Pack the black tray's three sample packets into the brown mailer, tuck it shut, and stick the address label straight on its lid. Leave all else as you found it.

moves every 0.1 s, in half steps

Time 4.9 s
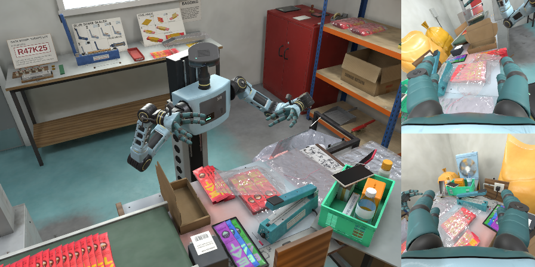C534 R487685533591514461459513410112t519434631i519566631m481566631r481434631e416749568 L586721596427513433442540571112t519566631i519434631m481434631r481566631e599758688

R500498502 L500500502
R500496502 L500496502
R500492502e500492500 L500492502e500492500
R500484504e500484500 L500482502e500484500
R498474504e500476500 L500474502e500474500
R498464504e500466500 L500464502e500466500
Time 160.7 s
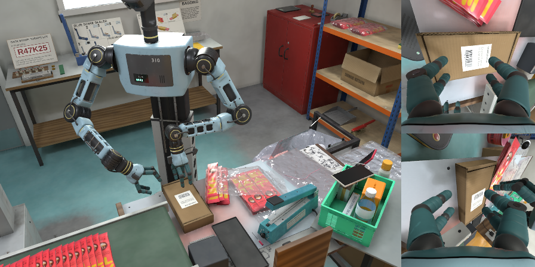C534 R435751529567574510567435537055t518464631i519536631m481535631r481465631e351687579 L469748532513595472539469413070t518543631i519457631m481456631r481544631e534692573

R451446530 L503444556461498482500
R459454526 L504454548469498486500
R471468519 L502468534477500489500
hold
R494494504 L502492508
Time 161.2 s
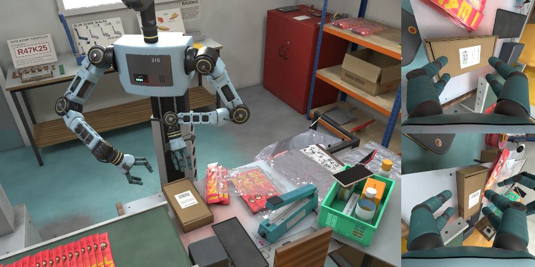C534 R427743534567574510566435537055t518464631i519536631m481535631r481465631e342682584 L470739541522585453535448422070t518543631i519457631m481457631r481543631e534693577

hold
hold
hold
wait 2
R502500502 L502502502
hold
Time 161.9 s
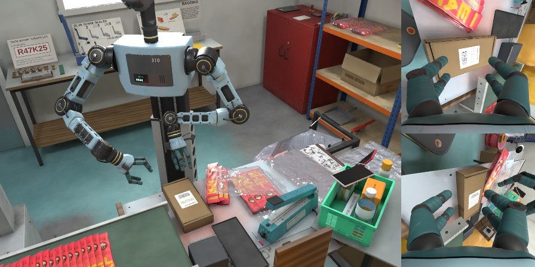C534 R427743534567573511566434537055t518464631i519536631m481535631r481465631e342682584 L470739541522585452535447423070t518543631i519457631m481457631r481543631e534693577

hold
hold
hold
hold
hold
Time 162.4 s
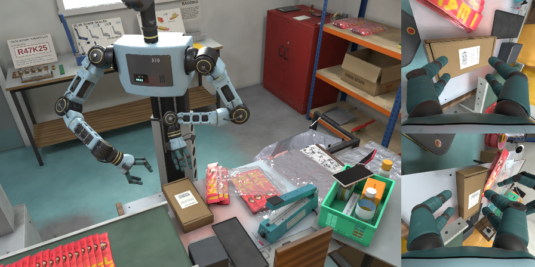C534 R427743534567573511566434537055t518464631i519536631m481535631r481465631e342682584 L470739541522585452535447423070t518543631i519457631m481457631r481543631e534693577

hold
hold
hold
hold
hold
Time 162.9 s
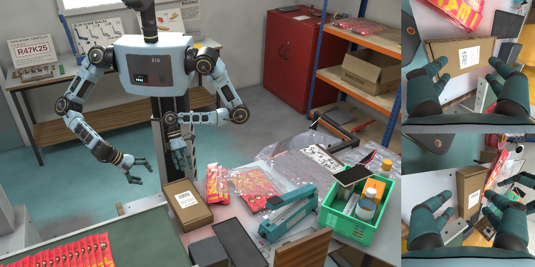C534 R427743534567573511566434537055t518464631i519536631m481535631r481465631e342682584 L470739541522585452535447423070t518543631i519457631m481457631r481543631e534693577

done
